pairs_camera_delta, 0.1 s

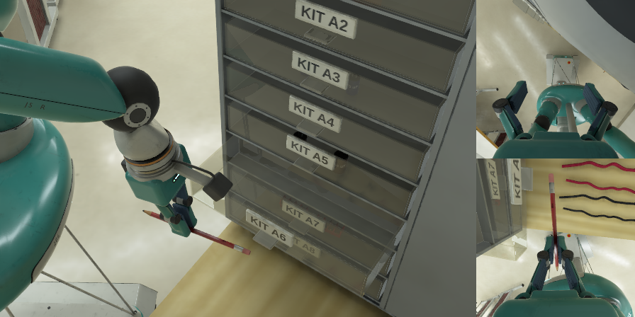R -78 90 771, 19 67 72, -46 71 -53, 6. L -53 -267 798, 1 71 71, -3 71 -71, 96. Camera 857, -1 -70 -71

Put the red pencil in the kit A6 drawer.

R: position x=+23 y=-37 z=-14 rotation rx=+1.6 ry=+4.5 rz=+3.2 grip=-6 | L: position x=+1 y=+0 z=+0
